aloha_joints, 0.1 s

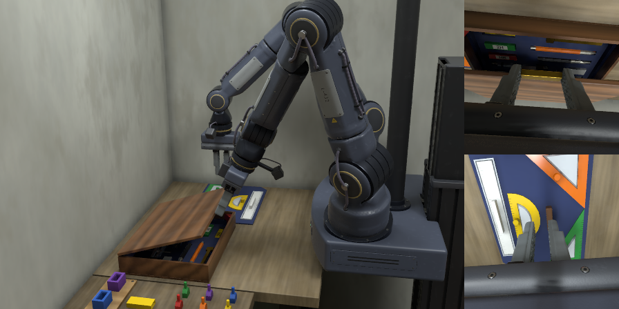R joints -40 42 -39 102 7 46 94, 461 -139 122, 0 0 -100, 100 -1 0, 16. L joints -29 21 -10 134 -74 23 84, 393 133 134, 42 0 -91, 1 100 0, 50. Torso joints 485. Base. Camera 92 1321 695, 21 -92 -33, -98 -22 -3
[-0.505, 0.364, -0.181, 2.340, -1.287, 0.400, 1.464, 0.45, -0.697, 0.733, -0.682, 1.779, 0.120, 0.805, 1.635, 0.14, 0.485, 0.000, 0.000, 0.000]

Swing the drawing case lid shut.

[-0.542, 0.462, -0.244, 2.381, -1.595, 0.345, 1.797, 0.37, -0.698, 0.731, -0.683, 1.779, 0.119, 0.807, 1.635, 0.14, 0.484, 0.000, 0.000, 0.000]
